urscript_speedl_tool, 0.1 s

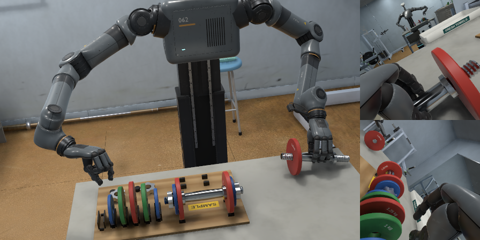R -299 756 1123, 35 86 -38, 89 -43 -16, 8, tips 17 29 123, 25 63 125, 6 44 75, -13 40 66. L 392 882 1344, -16 95 -25, -15 23 96, 24, tips 17 -26 124, 25 -65 125, 6 -66 124, -14 -67 122. Base. Camera 1775, -4 46 89, 100 9 0

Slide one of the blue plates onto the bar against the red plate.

speedl(in_tool([0.000, 0.000, 0.000, 0.00, 0.00, 0.00]), a=5) # right
rq_move(235) # right
set_thumb([0.000, 0.000, 0.000]) # right
set_index([0.000, 0.000, 0.000]) # right
set_middle([0.000, 0.000, 0.000]) # right
set_ring([0.000, 0.000, 0.000]) # right
speedl(in_tool([0.000, 0.000, 0.000, 0.00, 0.00, 0.00]), a=5) # left
rq_move(232) # left
set_thumb([0.000, 0.000, 0.000]) # left
set_index([0.000, 0.000, 0.000]) # left
set_middle([0.000, 0.000, 0.000]) # left
set_ring([0.000, 0.000, 0.000]) # left
set_base([0.000, 0.000, 0.00])
